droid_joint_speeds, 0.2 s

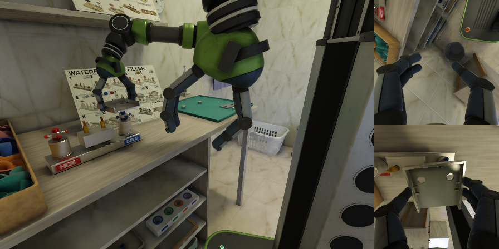R joints -13 9 87 31 -73 125, 536 -61 166, -2 -2 -100, -42 -91 3, 94, tips 0 -56 145, 12 55 147, -12 55 147. L joints 0 -44 136 0 -110 -1, 210 221 202, 38 0 -93, -93 0 -38, 60, tips 0 39 145, 12 -38 146, -12 -38 146. Torso joints 836. Base. Camera 164 476 314, 21 -91 -36, -98 -22 -2

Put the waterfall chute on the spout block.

[-0.27, 0.39, -0.60, -0.15, 0.42, 0.34, 0.37, 0.000, 0.000, 0.000, 0.000, 0.000, 0.000, 0.000, 0.000, 0.000, -0.01, 0.00, 0.00, 0.00, 0.00, 0.01, 0.52, 0.000, 0.000, 0.000, 0.000, 0.000, 0.000, 0.000, 0.000, 0.000, 0.000, 0.000, 0.000, 0.00]
